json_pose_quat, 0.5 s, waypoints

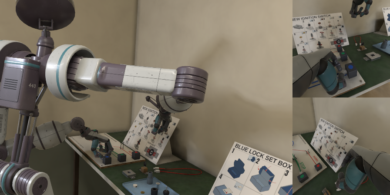R 497 -395 1008, -5 32 -95, 99 -12 -9, 11, tips 24 36 134, 26 80 135, 9 54 93. L 425 -105 831, -19 -38 -91, -83 56 -6, 1, tips 27 -42 133, 27 -71 136, 8 -56 78. Base. Camera -975 -980 1481, 90 41 -17, 42 -91 6
{"right": {"position": [0.497, -0.395, 1.008], "rotation": [0.138, -0.742, -0.650, -0.090], "gripper": 0.011, "thumb": [0.024, 0.036, 0.134], "index": [0.026, 0.080, 0.135], "middle": [0.009, 0.054, 0.093]}, "left": {"position": [0.425, -0.105, 0.831], "rotation": [0.175, 0.451, -0.866, 0.128], "gripper": 0.001, "thumb": [0.027, -0.042, 0.133], "index": [0.027, -0.071, 0.136], "middle": [0.008, -0.056, 0.078]}, "base": [0.000, 0.000, 0.000]}

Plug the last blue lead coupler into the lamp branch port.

{"right": {"position": [0.496, -0.395, 1.008], "index": [0.026, 0.081, 0.135], "middle": [0.008, 0.054, 0.093]}, "left": {"position": [0.422, -0.109, 0.831], "rotation": [0.169, 0.447, -0.868, 0.138], "gripper": 0.000, "thumb": [0.027, -0.053, 0.129], "index": [0.029, -0.061, 0.130]}}
